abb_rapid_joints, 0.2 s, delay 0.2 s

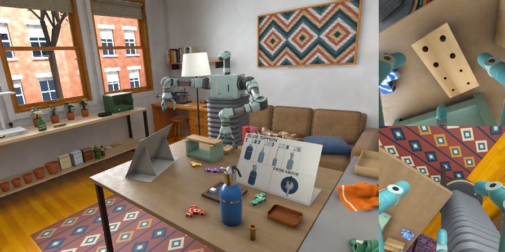R joints 102 69 -96 109 -122 114 6, 419 -391 298, 3 1 -100, -100 5 -2, 100, tips 0 -58 147, 51 29 146, -51 29 146. L joints 67 39 -89 95 -137 94 117, 476 210 65, 0 0 -100, 4 100 0, 111, tips 0 64 147, 55 -32 147, -55 -32 146. Torso joints 413. Base. Camera 2078 1041 705, -78 -57 -26, -57 82 -7
T_ROB_R: MoveAbsJ [102.0,69.1,-95.7,109.3,-122.0,113.8,5.6], vmax, fine, tool0;
T_ROB_R: g_MoveTo 100.5;
T_ROB_R: Set_thumb [0.0,-58.0,146.6];
T_ROB_R: Set_index [50.6,29.0,146.4];
T_ROB_R: Set_middle [-50.6,29.3,146.4];
T_ROB_L: MoveAbsJ [67.1,39.0,-89.0,95.0,-137.0,94.4,117.1], vmax, fine, tool0;
T_ROB_L: g_MoveTo 111.4;
T_ROB_L: Set_thumb [0.0,63.7,146.9];
T_ROB_L: Set_index [55.3,-31.6,146.6];
T_ROB_L: Set_middle [-55.2,-31.9,146.5];
Set_torso [412.6];
Set_base [0.0,0.0,0.0];

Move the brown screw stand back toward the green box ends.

T_ROB_R: g_MoveTo 100.6;
T_ROB_R: Set_thumb [0.0,-58.5,146.5];
T_ROB_R: Set_index [50.2,28.9,146.4];
T_ROB_R: Set_middle [-50.7,29.5,146.7];
T_ROB_L: MoveAbsJ [63.1,38.0,-88.5,91.8,-138.2,90.5,117.9], vmax, fine, tool0;
T_ROB_L: g_MoveTo 112.1;
T_ROB_L: Set_thumb [0.0,63.9,146.9];
T_ROB_L: Set_index [55.9,-32.0,146.8];
T_ROB_L: Set_middle [-55.4,-32.4,147.1];
